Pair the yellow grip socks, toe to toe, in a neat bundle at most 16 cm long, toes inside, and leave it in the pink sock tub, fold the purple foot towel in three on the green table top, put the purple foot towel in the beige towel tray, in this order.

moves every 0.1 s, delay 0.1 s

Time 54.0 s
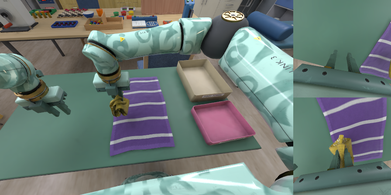C552 R476590318499600501600501503013e551526318 L417595304500600500598500521031e369524252 E491553

R547501495500517499500
R548501496500518499500
R548501496499519499500e547506497
R548501496499519499500
R547501496500519500500
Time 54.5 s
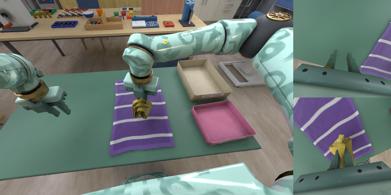C552 R498591316499600500597501475013e570527319 L417595304500600500598500521031e369524252 E491553

R547500495500519500500
R547501495499519499500
R547501496499518499500
R547501496500519499500
R547501496500519500500
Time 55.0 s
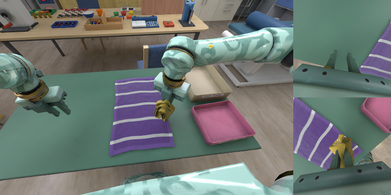C552 R523592314499600500583500445013e596529311 L417595304500600500598500521031e369524252 E491553

R547501496500519500500
R547501496499519499500
R547501496499519499500
R547500496500518499500
R546500496500518500500
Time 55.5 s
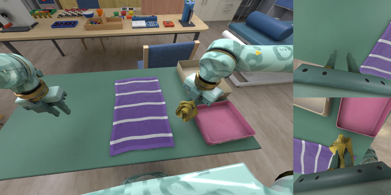C553 R548592312499600500560500420013e618531294 L417595304500600500598500521031e369524252 E491553

R546501496500519500500
R546501496500519499500
R547501496500519499500
R545501496500518500500
R542501497500517500500
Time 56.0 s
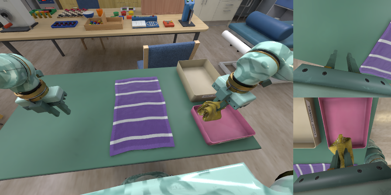C552 R573593310500600500531500405013e633533269 L417595304500600500598500521031e369524252 E491553

R536500497500515499500
R521500498499509499500
hold
hold
R500499500500501500500
